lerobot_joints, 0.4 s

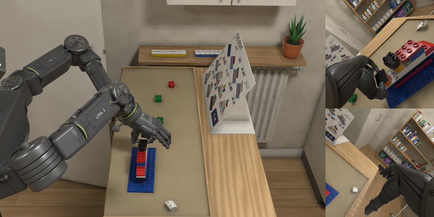R joints 131 19 -110 95 92 -71 75, 536 -10 332, 0 0 -100, 100 0 0, 81, tips 13 -10 103, 18 89 104, 3 90 105, -11 90 102, -24 88 86. L joints 98 63 -115 122 47 -57 73, 501 235 84, 0 0 -100, -100 3 0, 17, tips 12 -19 90, 14 -58 92, 5 -38 52, -8 -36 47, -18 -35 43. Torso joints 726. Base. Camera 563 -879 1172, 1 77 -64, 100 0 1
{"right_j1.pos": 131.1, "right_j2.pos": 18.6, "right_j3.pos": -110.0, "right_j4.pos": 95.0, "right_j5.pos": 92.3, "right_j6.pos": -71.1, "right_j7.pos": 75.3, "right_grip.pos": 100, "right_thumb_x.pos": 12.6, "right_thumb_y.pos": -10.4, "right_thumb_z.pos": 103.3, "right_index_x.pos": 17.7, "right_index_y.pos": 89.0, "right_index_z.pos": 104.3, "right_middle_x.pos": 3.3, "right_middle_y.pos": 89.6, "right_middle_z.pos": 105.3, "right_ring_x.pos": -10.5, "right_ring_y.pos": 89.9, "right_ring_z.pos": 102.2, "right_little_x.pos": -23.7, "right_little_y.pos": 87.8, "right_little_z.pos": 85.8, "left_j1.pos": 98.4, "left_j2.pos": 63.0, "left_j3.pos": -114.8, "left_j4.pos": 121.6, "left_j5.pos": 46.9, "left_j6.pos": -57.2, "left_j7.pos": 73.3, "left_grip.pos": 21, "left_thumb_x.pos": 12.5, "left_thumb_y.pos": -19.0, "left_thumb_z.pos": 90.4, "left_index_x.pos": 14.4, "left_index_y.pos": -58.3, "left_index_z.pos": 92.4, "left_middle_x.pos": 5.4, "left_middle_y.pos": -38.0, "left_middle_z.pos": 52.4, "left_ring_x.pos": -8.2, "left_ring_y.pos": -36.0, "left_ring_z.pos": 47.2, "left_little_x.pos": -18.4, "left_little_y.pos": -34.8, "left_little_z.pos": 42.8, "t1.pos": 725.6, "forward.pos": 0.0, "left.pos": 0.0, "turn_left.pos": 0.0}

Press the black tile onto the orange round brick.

{"right_j1.pos": 130.9, "right_j2.pos": 18.6, "right_j3.pos": -110.1, "right_j4.pos": 95.1, "right_j5.pos": 92.2, "right_j6.pos": -71.0, "right_j7.pos": 75.4, "right_grip.pos": 100, "right_thumb_x.pos": 12.5, "right_thumb_y.pos": -10.3, "right_thumb_z.pos": 103.3, "right_index_x.pos": 17.8, "right_index_y.pos": 89.0, "right_index_z.pos": 104.3, "right_middle_x.pos": 3.3, "right_middle_y.pos": 89.6, "right_middle_z.pos": 105.3, "right_ring_x.pos": -10.6, "right_ring_y.pos": 89.9, "right_ring_z.pos": 102.2, "right_little_x.pos": -23.7, "right_little_y.pos": 87.8, "right_little_z.pos": 85.8, "left_j1.pos": 99.3, "left_j2.pos": 62.3, "left_j3.pos": -116.0, "left_j4.pos": 121.5, "left_j5.pos": 46.6, "left_j6.pos": -57.5, "left_j7.pos": 75.0, "left_grip.pos": 2, "left_thumb_x.pos": 13.2, "left_thumb_y.pos": -28.2, "left_thumb_z.pos": 87.4, "left_index_x.pos": 16.5, "left_index_y.pos": -46.4, "left_index_z.pos": 87.1, "left_middle_x.pos": 5.4, "left_middle_y.pos": -37.5, "left_middle_z.pos": 53.1, "left_ring_x.pos": -8.3, "left_ring_y.pos": -36.2, "left_ring_z.pos": 47.1, "left_little_x.pos": -17.9, "left_little_y.pos": -34.0, "left_little_z.pos": 43.4, "t1.pos": 726.9, "forward.pos": -0.1, "left.pos": -0.1, "turn_left.pos": 0.0}
